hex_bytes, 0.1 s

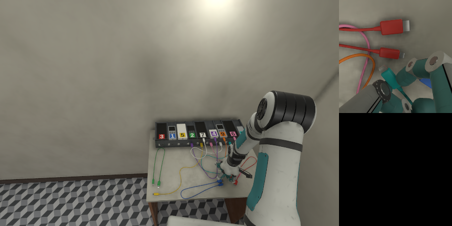R 337 896 416, 4 100 0, -100 4 8, 39, tips 0 28 100, 13 -3 132, 16 22 108, -16 22 108, -12 -3 132. Base. Camera 922, 0 69 73, 100 0 0

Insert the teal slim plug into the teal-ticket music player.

80079D7BC800800800C29800800800800800800800800800800800800800800800800800800
